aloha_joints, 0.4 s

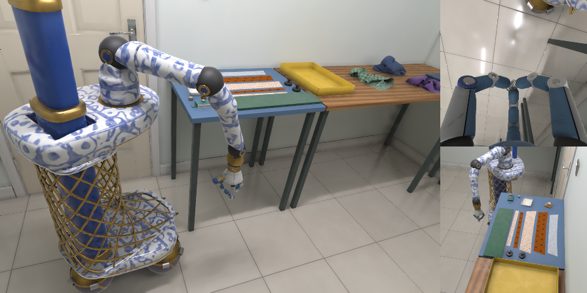R joints 71 90 18 77 -57 23 -58, 305 -385 512, -1 0 -100, 75 66 -1, 11, tips 0 -15 132, 12 6 132, -11 6 132. Torso joints 530. Base. Camera -520 -862 1404, 69 47 -56, 61 -79 10
[1.239, 1.570, 0.321, 1.349, -0.999, 0.396, -1.004, 0.08, 0.000, -0.015, 0.132, 0.012, 0.006, 0.132, -0.011, 0.006, 0.132, 0.530, 0.000, 0.000, 0.000]

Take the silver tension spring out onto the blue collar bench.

[1.246, 1.459, 0.320, 1.463, -0.988, 0.396, -0.985, 0.00, 0.000, -0.013, 0.131, 0.011, 0.006, 0.132, -0.009, 0.004, 0.130, 0.530, 0.000, 0.000, 0.000]
